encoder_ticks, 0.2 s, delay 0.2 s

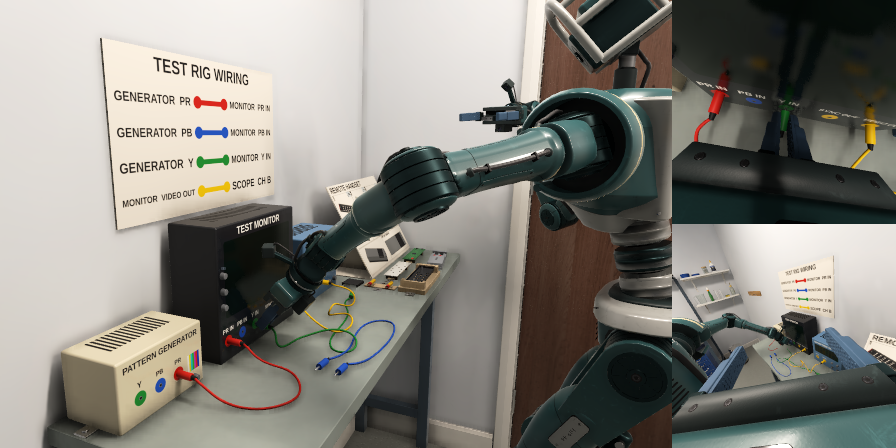R joints 35 29 16 125 -74 84 -15, 378 -170 467, 28 96 -7, 96 -28 0, 110. L joints 69 70 -100 92 36 -38 72, 536 457 49, 61 18 -77, 28 -96 0, 11. Torso joints 411. Base. Camera -154 1065 427, 63 -75 -19, -77 -64 1
2449,2381,2227,3475,1205,3007,1881,110,2834,2842,909,3095,2463,1621,2865,11,411,0,0,2048

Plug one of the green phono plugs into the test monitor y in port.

2451,2380,2220,3470,1200,3006,1878,110,2836,2815,912,3044,2478,1640,2847,0,411,0,0,2048
